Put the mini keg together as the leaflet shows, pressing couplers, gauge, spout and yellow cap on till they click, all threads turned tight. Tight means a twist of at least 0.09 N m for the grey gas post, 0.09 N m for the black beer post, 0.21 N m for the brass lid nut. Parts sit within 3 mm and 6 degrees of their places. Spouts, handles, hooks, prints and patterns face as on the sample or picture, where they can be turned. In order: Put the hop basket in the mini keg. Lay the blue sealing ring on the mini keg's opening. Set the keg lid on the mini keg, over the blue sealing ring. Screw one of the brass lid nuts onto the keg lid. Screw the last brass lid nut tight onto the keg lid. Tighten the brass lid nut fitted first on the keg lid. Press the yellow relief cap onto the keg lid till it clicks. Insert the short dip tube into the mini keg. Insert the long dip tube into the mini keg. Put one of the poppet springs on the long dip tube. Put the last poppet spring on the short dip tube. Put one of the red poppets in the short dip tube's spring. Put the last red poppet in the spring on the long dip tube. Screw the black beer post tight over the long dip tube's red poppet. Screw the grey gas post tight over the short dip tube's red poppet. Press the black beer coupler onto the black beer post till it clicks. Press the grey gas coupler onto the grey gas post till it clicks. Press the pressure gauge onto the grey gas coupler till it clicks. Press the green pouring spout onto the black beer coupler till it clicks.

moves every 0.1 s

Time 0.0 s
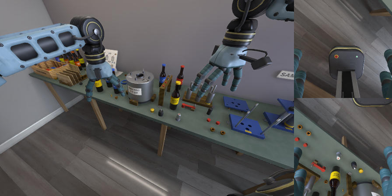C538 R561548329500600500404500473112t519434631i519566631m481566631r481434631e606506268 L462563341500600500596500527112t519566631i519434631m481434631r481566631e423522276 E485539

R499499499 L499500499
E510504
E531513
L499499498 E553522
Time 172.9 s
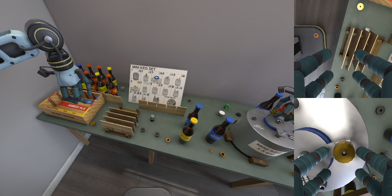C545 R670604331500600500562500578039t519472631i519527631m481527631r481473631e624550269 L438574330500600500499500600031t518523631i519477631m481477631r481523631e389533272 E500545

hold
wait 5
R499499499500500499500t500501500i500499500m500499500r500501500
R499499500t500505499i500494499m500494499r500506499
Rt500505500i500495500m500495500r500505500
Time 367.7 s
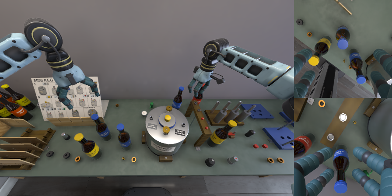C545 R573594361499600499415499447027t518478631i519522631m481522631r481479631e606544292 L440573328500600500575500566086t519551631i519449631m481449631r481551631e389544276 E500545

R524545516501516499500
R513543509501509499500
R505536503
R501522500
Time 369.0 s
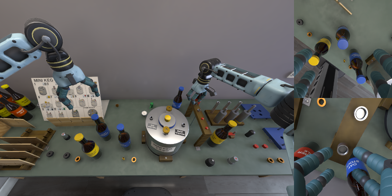C545 R577615365500600500410500457027t518478631i519522631m481522631r481479631e604552293 L440573328500600500575500566086t519551631i519449631m481449631r481551631e389544276 E500545

hold
R500501499
hold
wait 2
R500499498500500499500t500505500i500495500m500496500r500505500
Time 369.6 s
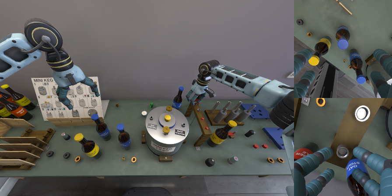C545 R577616365500600500410500457027t518479631i519522631m481522631r481479631e604553293 L440573328500600500575500566086t519551631i519449631m481449631r481551631e389544276 E500545

hold
Rt500501500i500495500m500496500r500505500
Ri500500499m500496500r500505500
Ri500502500m500496500r500505500
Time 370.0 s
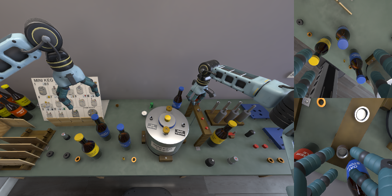C545 R577616365501600500410501457021t518480631i519518631m481517631r481485631e604553293 L440573328500600500575500566086t519551631i519449631m481449631r481551631e389544276 E500545

Rm500496500r500505500
Rm500496500r500505500
Rm500496500r500505500
Rm500496500r500505500
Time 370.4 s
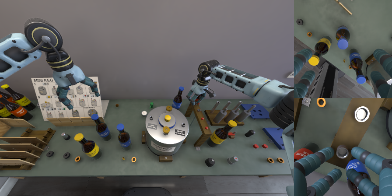C545 R577616365501600500410501457023t518480631i519519631m481512631r481491631e604553293 L440573328500600500575500566086t519551631i519449631m481449631r481551631e389544276 E500545

Rm500496500r500505500
Rm500496500r500505500
Rm500496500r500503500
Rm500496500
Rm500495500
Rt500504499i500495499m500496498r500506498
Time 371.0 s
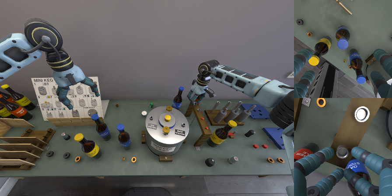C545 R577616365501600500410501457023t518480631i519520631m481508631r481494632e604553293 L440573328500600500575500566086t519551631i519449631m481449631r481551631e389544276 E500545

Rt500506500i500495500m500496500r500502500
Ri500495500
Rt500505500i500496500
Rt500502499i500498499m500496498r500505498
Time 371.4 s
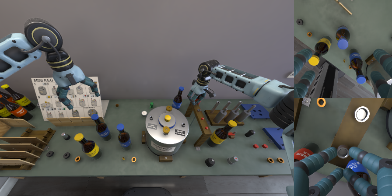C545 R577616365501600500410501457015t518485632i519516631m481507632r481493632e604553293 L440573328500600500575500566086t519551631i519449631m481449631r481551631e389544276 E500545

Rt500504498i500493497m500491495r500511495
Rt500507497i500488495m500487493r500515493
Rr500514493
Rm500487494r500514493
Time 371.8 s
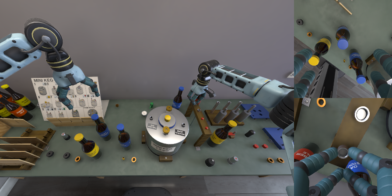C545 R577616365501600500410501457012t518486631i519514630m481506631r481495632e604553293 L440573328500600500575500566086t519551631i519449631m481449631r481551631e389544276 E500545

hold
hold
R500487499
R500474499
R500456499
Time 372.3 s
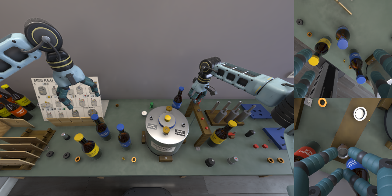C545 R577611365501600500410501457012t518486631i519514630m481506632r481495632e604551293 L440573328500600500575500566086t519551631i519449631m481449631r481551631e389544276 E500545

R499445498
R494437496
R486437492500499500500
R472444486499498500500
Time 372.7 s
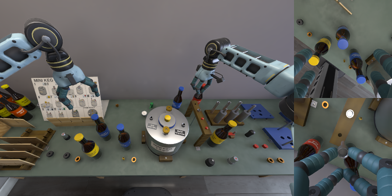C545 R575593364501600501410501457012t518486631i519514630m481506632r481495632e604544293 L440573328500600500575500566086t519551631i519449631m481449631r481551631e389544276 E500545

R459455480499497500500
R448471475499496500500
R442484472500496500500
R439494471500496500500
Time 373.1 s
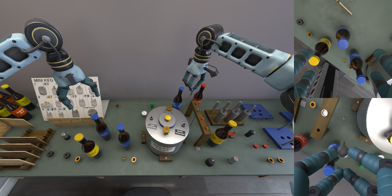C545 R560581357501600500412501453012t518486631i519514630m481506632r481495632e601539294 L440573328500600500575500566086t519551631i519449631m481449631r481551631e389544276 E500545

R437498470500496501500
R436500470499496501500
R436501469499495501500e474494513
R436501469499495501500
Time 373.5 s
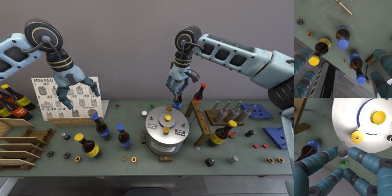C545 R536581346501600500414501448012t518486631i519514630m481506632r481495632e595538297 L440573328500600500575500566086t519551631i519449631m481449631r481551631e389544276 E500545

R436501469499495501500
R438504470500496501500
R442510472500496501500
R453521477
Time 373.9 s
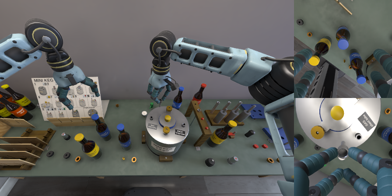C545 R517582338501600500417501444012t518486631i519514630m481506632r481495632e584536302 L440574328500600500575500566086t519551631i519449631m481449631r481551631e390544276 E500545

R465531483500498501500
R480535489
R491532494
R498521497
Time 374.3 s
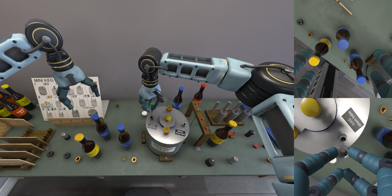C545 R508594333501600500418501443012t518486631i519514630m481506632r481495632e578540304 L440574328500600500575500566086t519551631i519449631m481449631r481551631e390544276 E500545

hold
hold
hold
hold
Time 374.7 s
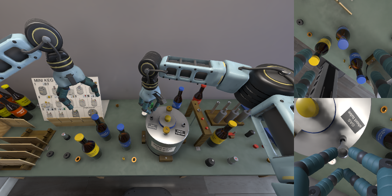C545 R508595333500600500418501443012t518486631i519514630m481506632r481495632e578541304 L440574328500600500575500566086t519551631i519449631m481449631r481551631e390544276 E500545

R501503499499499500500
R501507499499499499500
R501509499
R501509499499500499500
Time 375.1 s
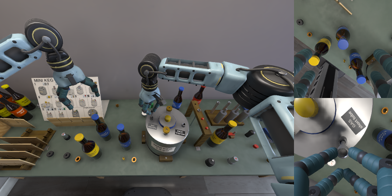C545 R508598333501600499418501442012t518486631i519514630m481506632r481495632e578542304 L440574328500600500575500566086t519551631i519449631m481449631r481551631e390544276 E500545

R501510499
R501511499
R501514499
R501516499
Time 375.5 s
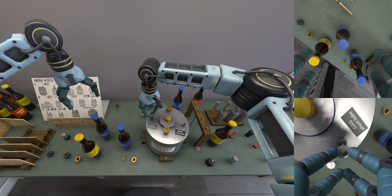C545 R508601333502600498418501442012t518486631i519514630m481506632r481495632e577544305 L440574328500600500575500566086t519551631i519449631m481449631r481551631e390544276 E500545

R501516499
R501513499
R501508499
R501504499
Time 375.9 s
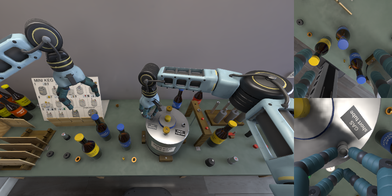C545 R508606333502600499418501442012t518486631i519514630m481506632r481495632e577546305 L440574328500600500575500566086t519551631i519449631m481449631r481551631e390544276 E500545

hold
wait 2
Rt500503499i500495498m500493497r500507497
Rt500499500i500499500m500501500r500501500
Rt500498500i500502500m500502500r500498500
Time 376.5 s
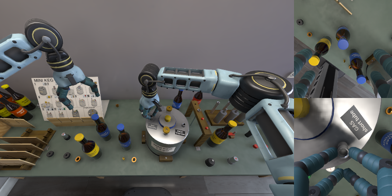C545 R508606333502600499418501442013t518485631i519515631m481507632r481494632e577546305 L440574329500600500575500566086t519551631i519449631m481449631r481551631e390544276 E500545

Rt500496500i500504500m500504500r500496500
Rt500491500i500510500m500514499r500485499
Rr500485499
Rt500498500i500503500
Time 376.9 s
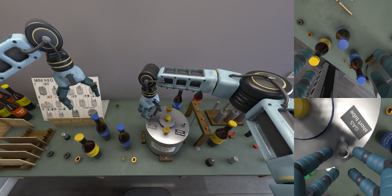C545 R508606333502600499418501442029t518477631i519522631m481518631r481483632e577546305 L440574328500600500575500566086t519551631i519449631m481449631r481551631e390544276 E500545

Ri500499500
Rm500501500r500498500
hold
hold
R502488499
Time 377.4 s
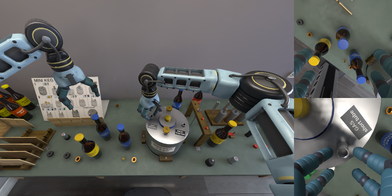C545 R508606333502600499418501442027t518479631i519522631m481521631r481478631e577546305 L440574328500600500575500566086t519551631i519449631m481449631r481551631e390544276 E500545

R503476499
R510461501
R519455503500501500500
R535460508500503500500
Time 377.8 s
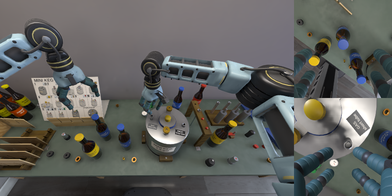C545 R512594334501600499418501443027t518479631i519522631m481521631r481478631e580542304 L440574328500600500575500566086t519551631i519449631m481449631r481551631e390544276 E500545

R549471511500504500500
R559485514500504500500
R564493515501504500500
R565498515501504500500
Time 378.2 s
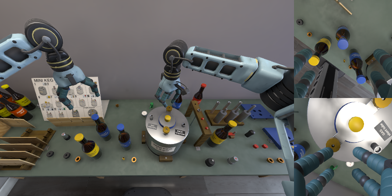C545 R531588339501600499415500447027t518479631i519522631m481521631r481478631e592540299 L440574329500600500575500566086t519551631i519449631m481449631r481551631e389544276 E500545

R565499515500504500500
R565500514500504500500e533502479
R565500515500505500500
R565502515501505500500
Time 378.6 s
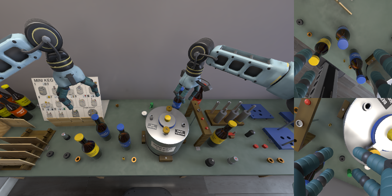C545 R553588345500600499413499451027t518479631i519522631m481521631r481478631e605541292 L440573329500600500575500566086t519551631i519449631m481449631r481551631e389544276 E500545

R564505514501505500500
R559515513501504499500
R552526512500503499500
R540538509500502499500
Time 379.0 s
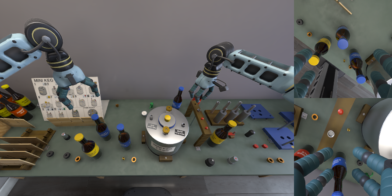C545 R572594350500600500410499455027t518479631i519522631m481521631r481478631e612544286 L440573329500600500575500566086t519551631i519449631m481449631r481551631e389544276 E500545

R527546506
R515543502501501499500
R506535500
R502521499
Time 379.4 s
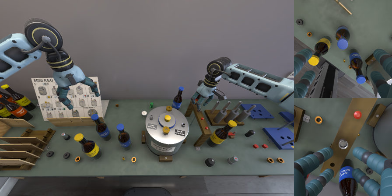C545 R577608351500600500410500456027t518479631i519522631m481521631r481478631e614549284 L440573328500600500575500566086t519551631i519449631m481449631r481551631e389544276 E500545

hold
hold
hold
hold
R499507499500501501500
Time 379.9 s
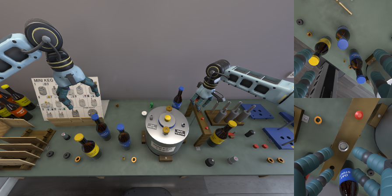C545 R578610351500600500410500456027t518479631i519522631m481521631r481478631e615550284 L440573329500600500575500566086t519551631i519449631m481449631r481551631e389544276 E500545

R498514499
R498518499
R499516499
R499510499
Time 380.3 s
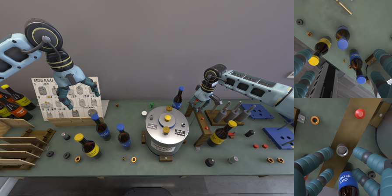C545 R577615351500600500410500457027t518479631i519522631m481521631r481478631e614552284 L440573329500600500575500566086t519551631i519449631m481449631r481551631e389544276 E500545

R500505499
hold
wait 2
Rt500504500i500496500m500495500r500506500
hold
